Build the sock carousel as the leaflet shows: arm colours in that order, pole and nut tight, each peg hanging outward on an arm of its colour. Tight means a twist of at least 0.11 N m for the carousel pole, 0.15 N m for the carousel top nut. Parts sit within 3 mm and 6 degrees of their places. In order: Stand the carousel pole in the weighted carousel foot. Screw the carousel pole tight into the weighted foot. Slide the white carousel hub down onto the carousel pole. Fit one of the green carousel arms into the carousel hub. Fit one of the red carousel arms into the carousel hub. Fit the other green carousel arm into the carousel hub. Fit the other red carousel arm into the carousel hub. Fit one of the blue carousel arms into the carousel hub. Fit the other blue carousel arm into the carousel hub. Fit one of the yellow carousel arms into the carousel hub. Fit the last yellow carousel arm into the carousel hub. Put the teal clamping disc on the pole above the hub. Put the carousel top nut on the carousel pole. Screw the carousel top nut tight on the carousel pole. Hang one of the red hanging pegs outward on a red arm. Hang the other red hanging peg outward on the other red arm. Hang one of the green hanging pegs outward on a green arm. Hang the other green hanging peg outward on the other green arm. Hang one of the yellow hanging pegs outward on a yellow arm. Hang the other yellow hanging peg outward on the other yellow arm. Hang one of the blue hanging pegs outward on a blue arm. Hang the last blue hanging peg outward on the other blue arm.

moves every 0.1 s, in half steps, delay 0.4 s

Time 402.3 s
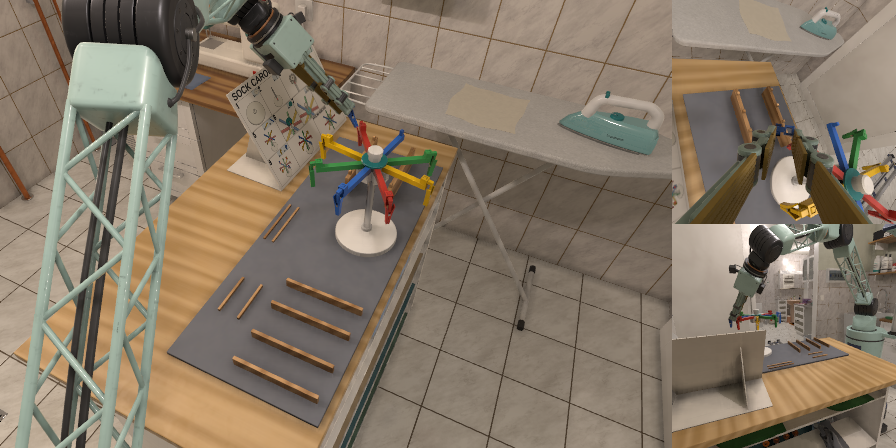C546 R509650500567574503547461421027e444560383

R570486481527558518500
R566494473524560518500
R558498464518560519500
R544506456511558519500
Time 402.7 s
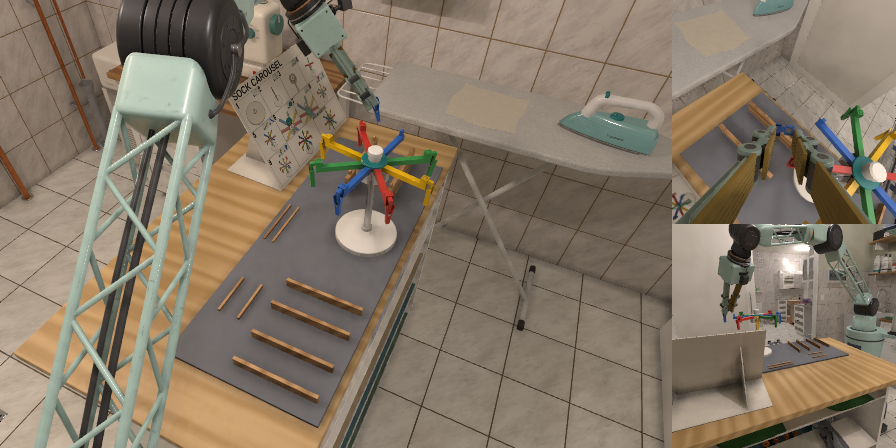C546 R524645500557582498512489401027e456564385

R531512450504554518500
R517526458499540514500
R505534471495524509500
R499524484496510505500
